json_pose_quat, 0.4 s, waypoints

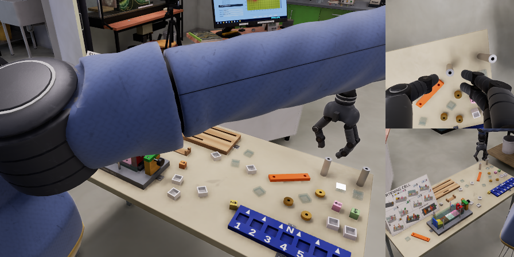R 796 -735 128, -2 -3 -100, -51 -86 3, 47, tips 0 -36 177, 15 34 178, -15 34 178. Base. Camera -159 -498 727, 81 24 -53, 29 -96 2
{"arm": {"position": [0.796, -0.735, 0.128], "rotation": [0.017, 0.965, -0.262, -0.004], "gripper": 0.047, "thumb": [0.000, -0.036, 0.177], "index": [0.015, 0.034, 0.178], "middle": [-0.015, 0.034, 0.178]}, "base": [0.000, 0.000, 0.000]}

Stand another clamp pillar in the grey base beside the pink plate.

{"arm": {"position": [0.796, -0.735, 0.103], "rotation": [0.016, 0.966, -0.259, -0.005], "gripper": 0.018, "thumb": [0.000, -0.020, 0.177], "index": [0.015, 0.018, 0.178], "middle": [-0.015, 0.017, 0.178]}, "base": [0.000, 0.000, -0.001]}
